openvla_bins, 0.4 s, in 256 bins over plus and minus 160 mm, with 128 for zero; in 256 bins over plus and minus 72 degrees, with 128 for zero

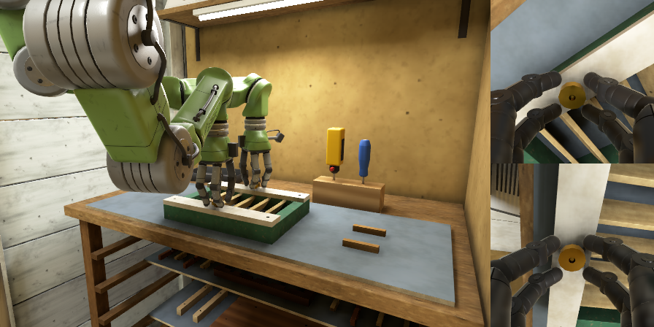R -66 83 759, 1 98 19, 38 -18 91, 21, tips 18 -19 147, 18 19 147, -18 18 146, -18 -18 147. L 28 52 914, 1 98 20, 40 18 -90, 20, tips 18 18 146, 18 -18 146, -18 -18 146, -18 18 146. Base. Camera 310, -1 -98 -20

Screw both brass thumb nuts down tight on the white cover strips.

128 127 127 127 44 111 43 128 128 128 128 128 128 128 128 128 128 128 128 128 127 128 128 41 110 41 128 128 128 128 128 128 128 128 128 128 128 128 128 128 128
